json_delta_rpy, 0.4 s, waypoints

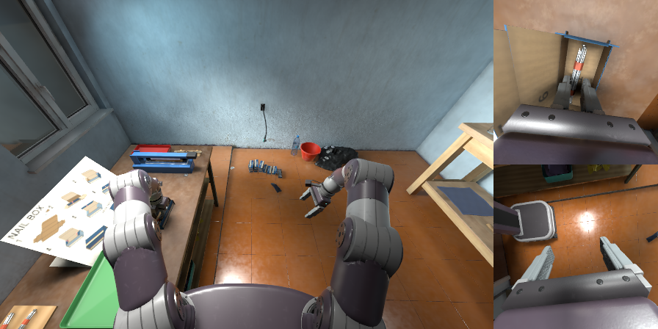R 507 -265 117, -2 42 -91, 100 6 0, 88. L 503 460 33, 1 13 -99, -5 -99 -13, 23. Base. Camera 27 3 846, 72 2 -69, 3 -100 0

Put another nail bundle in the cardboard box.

{"right": {"position": {"x": -0.2, "y": -0.3, "z": 0.1}, "rotation": {"roll": 0.1, "pitch": 0.0, "yaw": 0.0}}, "left": {"position": {"x": -35.6, "y": -5.8, "z": 61.7}, "rotation": {"roll": -1.2, "pitch": 0.0, "yaw": 0.0}}, "base": {"forward": -0.1, "left": 0.0, "turn_left": 0.0}}
